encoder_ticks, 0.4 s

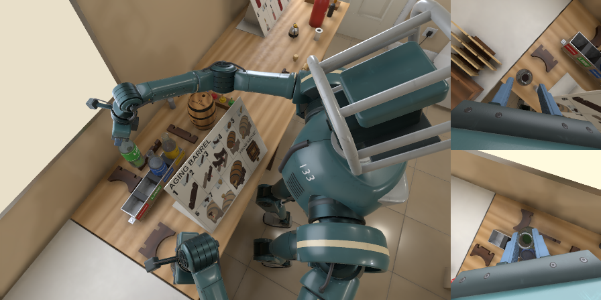R joints 85 11 -64 57 -121 83 26, 681 -74 1074, 45 11 -89, 24 -97 0, 27. L joints 63 64 -52 131 -112 100 65, 417 266 1033, 38 6 -92, 13 -99 -1, 50. Torso joints 417. Base. Camera 265 305 1766, 8 -47 -88, -99 -12 -3
3014,2177,1320,2691,671,2989,2345,27,2767,2771,1455,3534,777,3183,2790,50,417,0,0,2048

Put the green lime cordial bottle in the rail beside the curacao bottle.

2999,2158,1307,2830,680,3020,2402,0,2768,2771,1455,3536,777,3184,2792,50,417,0,0,2048
